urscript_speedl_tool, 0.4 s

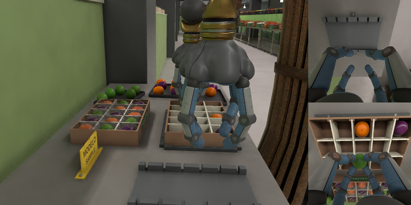R 123 259 964, 0 100 1, -78 0 -63, 35, tips 0 -27 178, 28 0 178, 0 28 178, -27 0 178. L 111 215 514, 0 100 0, 77 0 64, 55, tips 0 37 179, 37 0 179, 0 -37 178, -37 0 179. Camera 1195, 0 28 96, 100 0 0

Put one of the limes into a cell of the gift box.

speedl(in_tool([0.234, -0.025, 0.002, 0.00, 0.00, -0.02]), a=5) # right
rq_move(228) # right
set_thumb([0.000, 0.000, 0.000]) # right
set_index([0.000, 0.000, 0.000]) # right
set_middle([0.000, 0.000, 0.000]) # right
set_ring([0.000, 0.000, 0.000]) # right
speedl(in_tool([0.000, 0.000, 0.000, 0.00, 0.00, 0.00]), a=5) # left
rq_move(183) # left
set_thumb([0.000, 0.000, 0.000]) # left
set_index([0.000, 0.000, 0.000]) # left
set_middle([0.000, 0.000, 0.000]) # left
set_ring([0.000, 0.000, 0.000]) # left
